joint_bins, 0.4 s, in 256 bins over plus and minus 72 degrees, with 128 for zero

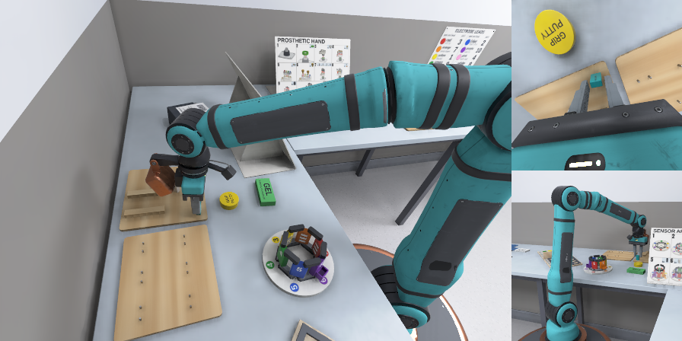R joints 40 3 111 0 66 -17, 525 -384 822, 0 0 -100, 38 92 0, 29. Camera 639 74 1353, -40 -65 -65, -89 44 10

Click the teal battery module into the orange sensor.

128 127 127 128 130 128 0
